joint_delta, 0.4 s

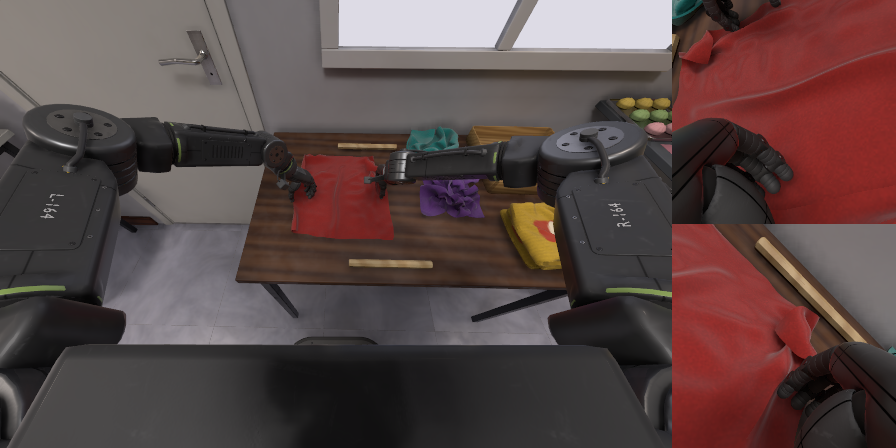R joints 88 29 -123 85 46 -43 85, 611 -143 776, -1 0 -100, 100 1 -1, 58, tips 12 4 104, 18 74 105, 3 75 105, -10 75 102, -23 76 91. L joints 92 27 -123 78 107 -37 -18, 561 109 788, -12 22 -97, -48 84 25, 44, tips 13 -11 105, 18 -68 105, 3 -67 106, -11 -68 102, -23 -70 91. Torso joints 679. Base. Head 0 58. Camera 124 0 1334, 53 0 -85, 0 -100 0

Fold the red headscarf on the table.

R499500500500498500501501t500500500i500500500m500500500r500500500l500500500 L498493492497503511501501t500500500i500500500m500500500l500500500 T499 B500500500 E500500
